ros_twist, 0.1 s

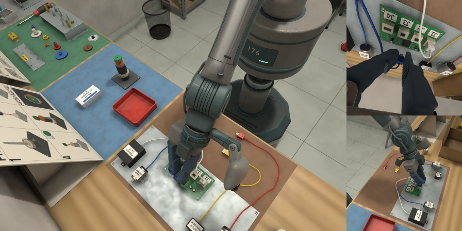R 792 81 61, 47 2 -88, 1 100 3, 14. Camera 919 219 650, -37 -39 -84, -62 78 -9

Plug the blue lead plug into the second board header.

twist: {linear: {x: -0.088, y: 0.055, z: -0.031}, angular: {x: -0.02, y: -0.05, z: 0.03}}
gripper: {position: 0.000}
